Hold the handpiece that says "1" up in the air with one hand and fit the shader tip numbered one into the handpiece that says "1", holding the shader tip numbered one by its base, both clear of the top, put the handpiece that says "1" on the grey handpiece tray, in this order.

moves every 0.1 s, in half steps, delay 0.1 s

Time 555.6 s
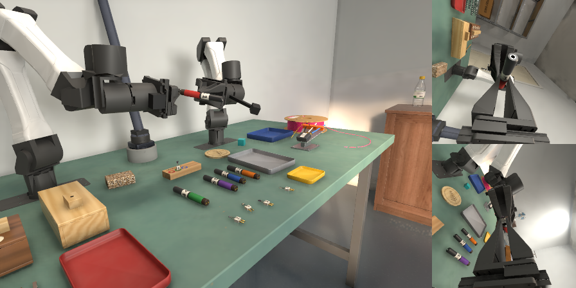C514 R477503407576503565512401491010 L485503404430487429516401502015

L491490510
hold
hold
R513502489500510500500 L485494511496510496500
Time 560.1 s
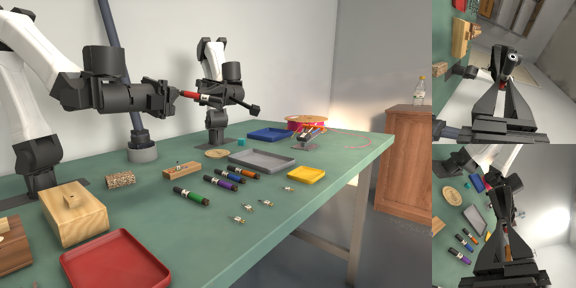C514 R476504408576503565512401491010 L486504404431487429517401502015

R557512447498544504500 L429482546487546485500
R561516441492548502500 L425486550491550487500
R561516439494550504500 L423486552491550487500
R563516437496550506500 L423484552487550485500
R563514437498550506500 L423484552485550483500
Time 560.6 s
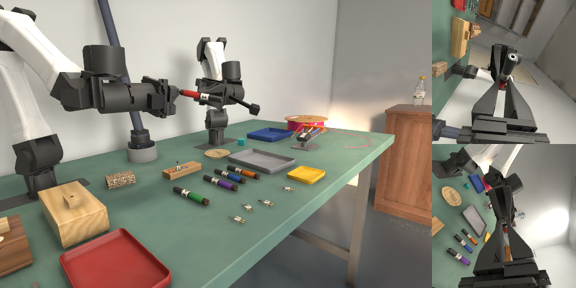C514 R477504408577503564511401491010 L485503404430487430517401502015

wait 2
R561514441498550506500 L425482554
hold
R559512443 L427482552485548483500
R551512453498540504500 L440484543487538485500
R538510466498530504500 L456486532489528489500
R525508479500518502500 L473490519492518494500
R510506493500508500500 L490492507494506496500
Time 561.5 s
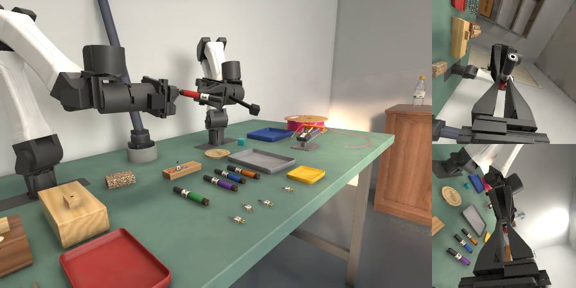C514 R477504408577503564511401491010 L485503404430487430517401502015

R498504504500496500500 L508492498496496500500
R485500513498488498500 L523492489498488502500
R483500513498486498500 L525492487498486502500
L523492489
hold
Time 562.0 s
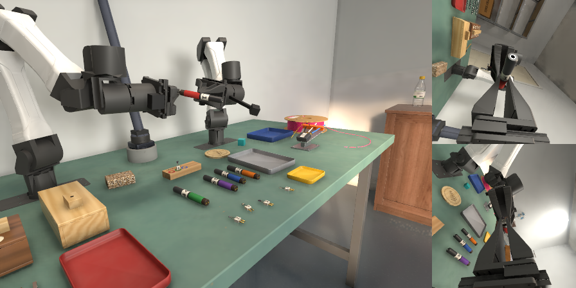C514 R476503408575502566511401491010 L487503403432487428517401502015

hold
R496504504500496502500 L504492498496496500500
R502504498500502502530 L494490504496502498500
R504504496500504502500 L492490506496504498500
hold
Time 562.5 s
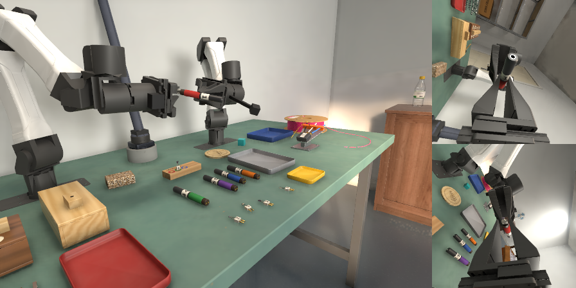C514 R476503408575502566510401491033 L486503403432487428517401502015

hold
R502504496
R495504488
R485504473500506502500 L500498502498500500500
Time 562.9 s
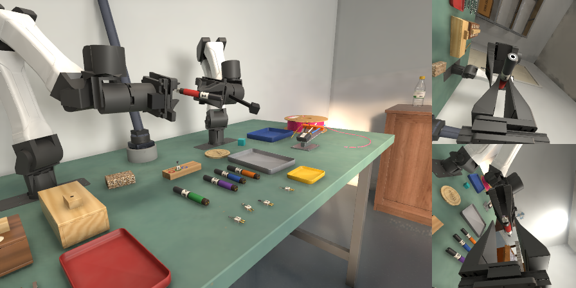C514 R476503408576502565510401491040 L486502404431487429517401502015

R475500447500512502500 L509500511502496504500
R470498422498520502500 L519504519505490510500
R477500407498528502500 L531508526511482519500
R487506403500534504500 L539510524519472527500
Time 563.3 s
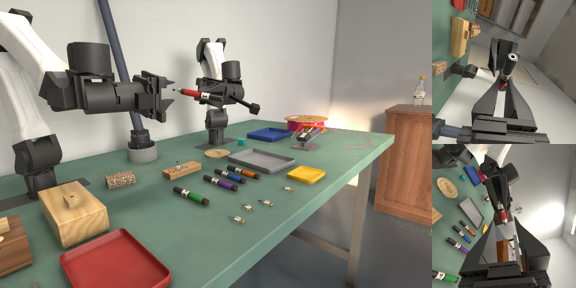C514 R474502399581502558509401491040 L487503405433487427518402502015

R497510406500536504500 L545516522524466533500
R503508416502534504500 L549522519530462540500
R506506432500530502500 L553534517536458542500
R507504448500524502500 L557540515538456544500
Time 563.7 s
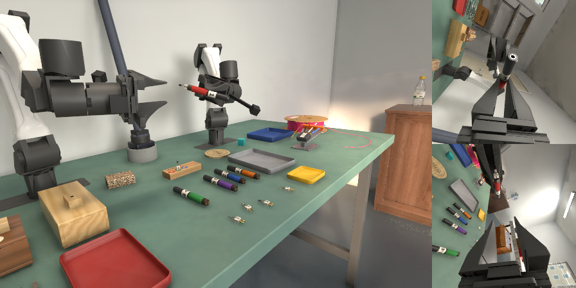C514 R473503385590503543508401489040 L491502410445483418530404499015

R506504466 L557548515540456546500
L559556513542456546500
L557560515542456546500
L557560517542456546500
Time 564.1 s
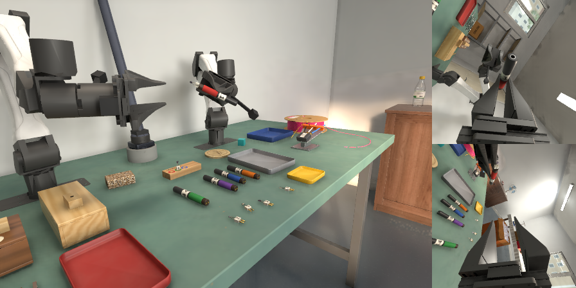C514 R474503380593503536508401489040 L498504413463485408547412495015

L557562519542454546500
L557562519542454546500
L557562521542454546500
L557562523540454544500
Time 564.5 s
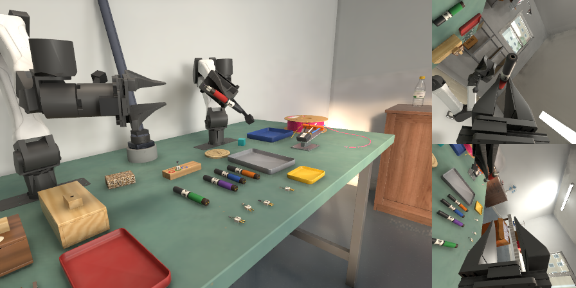C514 R474503380593503536508401489040 L504508415482494402564423494015

L555558523540454544500
L551556525538454544500
L551554525538454544500
L551554527536454544500
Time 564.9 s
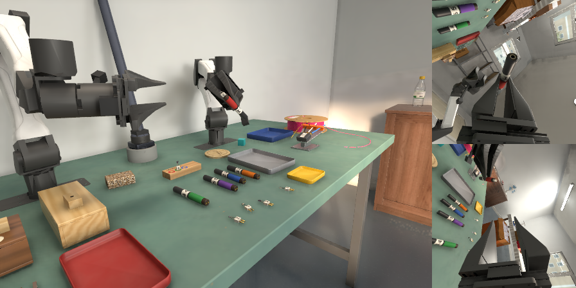C514 R474503380593503536508401489040 L510513418501507400578437496015

L548556531536454544500
L542558532534456544500
L540558532534456542500
L540558532534456542500
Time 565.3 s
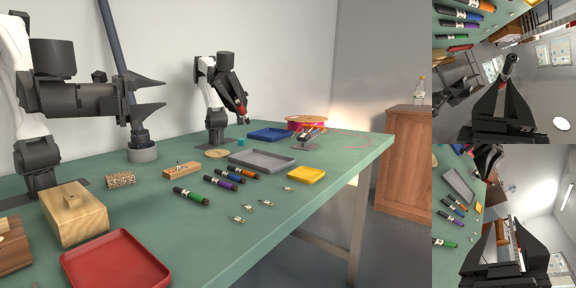C514 R474503380593503536508401489040 L517518420517523404588453505015

L538558530534456542500
L536556530532456542500
L532558530532456542500
L528558530532456542500
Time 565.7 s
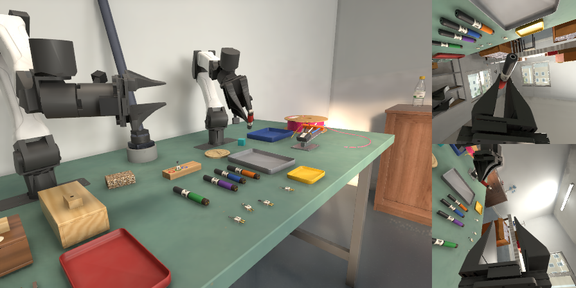C514 R474503380593503536508401489040 L522525423529540413593468516015

L525558527530456542500
L521560525530456542500
L517560525530456542500
L513558523530456540500
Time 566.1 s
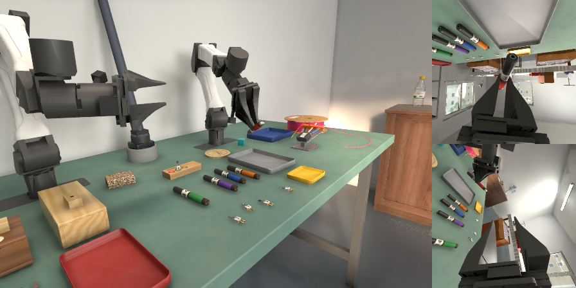C514 R474503380593503536508401489040 L527533425535558426594482531015

L511554521528456540500
L509554523528456540500
L505556522528456540500
L501558520528456538500
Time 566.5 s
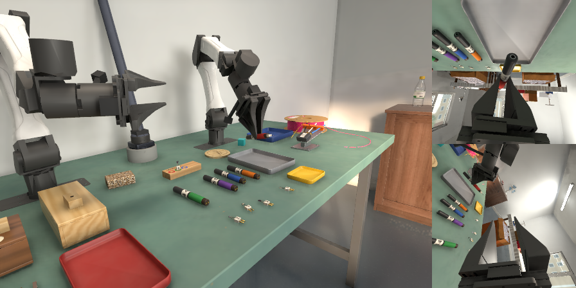C514 R474503380593503536508401489040 L529540427536573442588493546015

L497556518524462533500
L495550516519470525500
L495536514511478517500
hold
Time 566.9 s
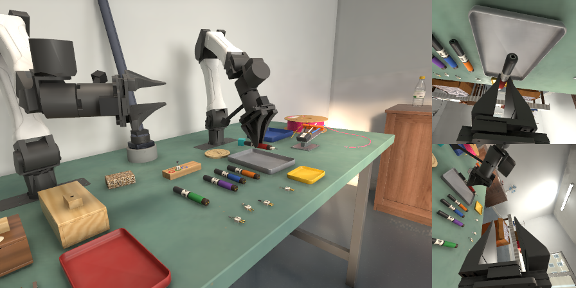C514 R474503380593503536508401489040 L529549429532584457581500559015

hold
hold
L502514504502494500500
L506524504
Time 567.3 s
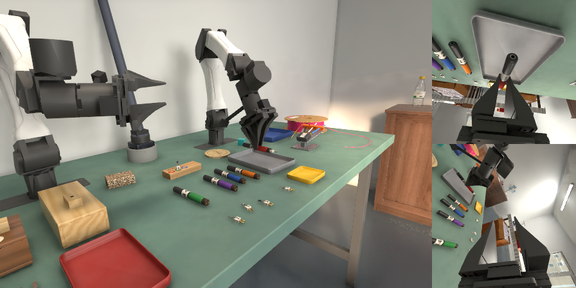C514 R474503380593503536508401489040 L529550429531585459578501562015

L508534502502492498500
L512536497
L512532493
L511526491
